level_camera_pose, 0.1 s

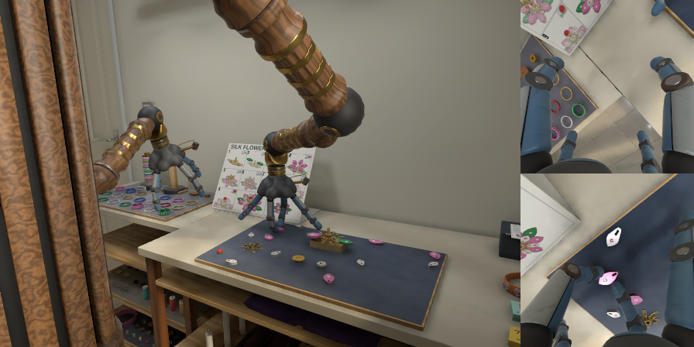R 45 439 1159, 0 100 0, -42 0 -91, 25, tips 0 -22 179, 144 0 159, 0 23 179, -142 0 161. L -310 326 1264, 19 94 28, 83 0 -55, 195, tips 0 110 179, 110 0 179, 0 -110 179, -110 0 179. Base. Camera 470, -1 21 98, 100 4 0
R511610540500600500458500409025t500500500i500500500m500500500r500500500 L423581566519594528583500445195t500500500i500500500m500500500r500500500 B500500500

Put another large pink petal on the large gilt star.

R511610540500600500458500409009t500503498i499500500m500493497r499500499
